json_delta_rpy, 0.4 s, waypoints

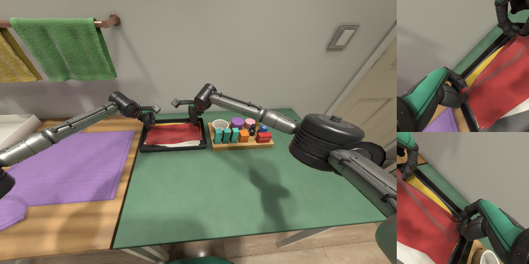R 681 -39 832, 0 0 -100, 98 18 0, 5, tips 15 38 124, 24 58 125, 6 58 125, -10 41 61, -22 40 56. L 668 168 820, -1 1 -100, -98 18 1, 5, tips 15 -38 124, 24 -58 126, 6 -58 125, -10 -41 63, -21 -40 56. Base. Head -5 36. Camera 150 -8 1280, 71 -7 -70, -9 -100 1

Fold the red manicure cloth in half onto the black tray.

{"right": {"position": {"x": -0.7, "y": -0.4, "z": -0.8}, "rotation": {"roll": 0.3, "pitch": -0.3, "yaw": 0.0}, "grip": 0.18, "thumb": {"thumb_x": -0.8, "thumb_y": -9.5, "thumb_z": 0.8}, "index": {"index_x": 0.0, "index_y": 6.5, "index_z": 0.1}, "middle": {"middle_x": 0.6, "middle_y": 7.2, "middle_z": 0.9}, "ring": {"ring_x": 0.0, "ring_y": -0.2, "ring_z": 2.5}, "little": {"little_x": 1.0, "little_y": -0.3, "little_z": 2.5}}, "left": {"position": {"x": 0.7, "y": -0.2, "z": 0.5}, "rotation": {"roll": 0.0, "pitch": -0.4, "yaw": 0.5}, "grip": 0.17, "thumb": {"thumb_x": -0.4, "thumb_y": 8.8, "thumb_z": 0.9}, "index": {"index_x": -0.4, "index_y": -6.6, "index_z": -0.3}, "middle": {"middle_x": -0.1, "middle_y": -6.3, "middle_z": 0.6}, "ring": {"ring_x": 0.0, "ring_y": 0.1, "ring_z": 3.3}, "little": {"little_x": 0.0, "little_y": 0.5, "little_z": 2.6}}, "head": {"pan": 0.1, "tilt": -0.9}}
